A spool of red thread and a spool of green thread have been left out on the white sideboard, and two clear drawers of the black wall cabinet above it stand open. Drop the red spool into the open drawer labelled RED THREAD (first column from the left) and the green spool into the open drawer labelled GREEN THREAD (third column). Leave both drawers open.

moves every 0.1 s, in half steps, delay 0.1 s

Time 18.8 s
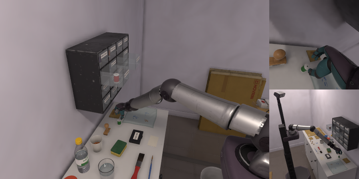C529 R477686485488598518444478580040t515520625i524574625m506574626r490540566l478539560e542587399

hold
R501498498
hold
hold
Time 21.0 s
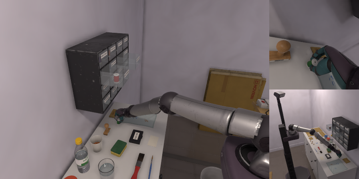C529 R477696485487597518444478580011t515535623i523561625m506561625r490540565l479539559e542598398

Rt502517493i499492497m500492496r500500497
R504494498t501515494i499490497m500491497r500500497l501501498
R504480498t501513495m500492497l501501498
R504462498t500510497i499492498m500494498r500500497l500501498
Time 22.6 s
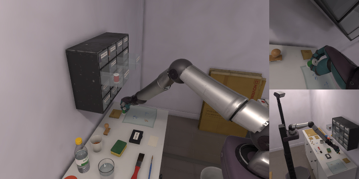C529 R487670483488598518444478580010t515536623i523561625m506560625r490543556l478542551e549563402

R516476495t500502499i500498499m500498499
R532452491498502499500
R550426487t500503499r500500501
R563408482t500506498
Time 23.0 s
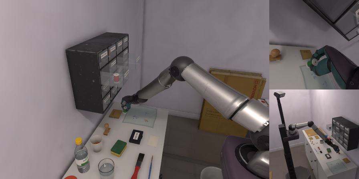C529 R491665482488598518445479581011t515535623i524561625m506560624r490543556l478542551e552555402

R573396482497500498500t501508498i499497500m500497499
R574392480t501510497i499495499m500495498r500500499
R574388480497500498500t501511496i499494498
R573388479497500498500m500494498
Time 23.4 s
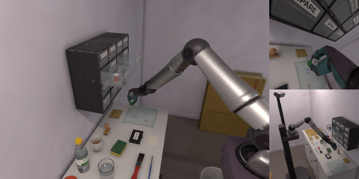C529 R503647479489598517445480581010t515536623i523561625m506560624r490543556l478541551e564536399

R570384482497500498500t500510497i499494498
R568384483495500496500
R564380485
R561378485496500499500
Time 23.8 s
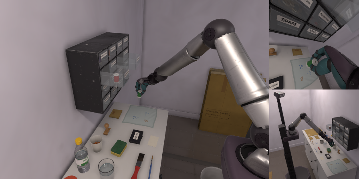C529 R514629477490598515445482582009t515536623i523560625m506560625r490543556l478541551e574524394

R554376488496498499500t501509497i499495499m500495498
R548374489495498496500t500508498i499496499
R539370491m500496498
R526368495497498498500t500506499i500497499m500497499
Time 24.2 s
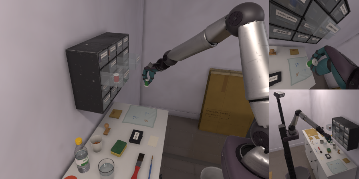C529 R525605474492599513444485582010t515535623i523560625m506560625r490543556l478541551e587510382

R513366500497498498500t500506498
R502366504497496498500t500505499
R486368509497496498500t500502499i499499500m500498499r500500501
R468374513l500500501
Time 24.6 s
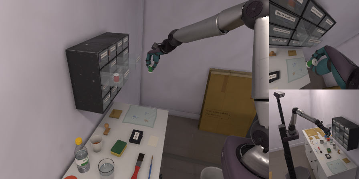C529 R527581475493599511443487581010t515535624i524560625m506560625r490543556l478541551e590506375

R446384522497498500500r500499502l500499502
R430398528497498500500m500499499r500499502
R416424532498496499500t500504499m500498499
R411450533498496499500i500498499
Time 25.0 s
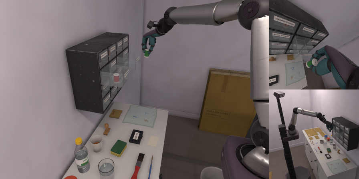C529 R519563478493599509442488580011t515534623i523561625m506560625r490542558l478541553e586508378

R417484531t501505499i500497499m500497499r500501499l501501500
R428514526l501501499
R446542519t500506498r499501498l500501499
R463560513t500505498
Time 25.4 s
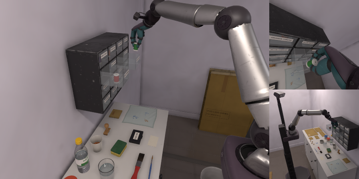C529 R502559485494600508440490579011t515535623i524561625m506560625r490543558l479541552e573519388

R476570509t500504499
R480574507
R482574507t500505499
R484570505
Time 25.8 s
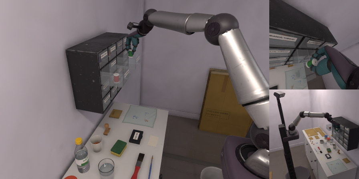C529 R497572487494599508440490579011t515535623i524560625m506560625r489543557l478542552e570523391

R489554504
R493540502500500500500
R497520500t500504499i499498500
Rm500498499
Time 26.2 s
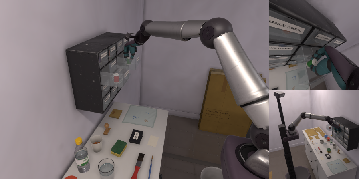C529 R494582489494599508440490579010t515535623i524561625m506560625r489543557l478542552e568525393

Rr500499501
Rt500503499l501499501
Ri500498499
Rt500502499r500500501
Ri500499500m500499500l500500501
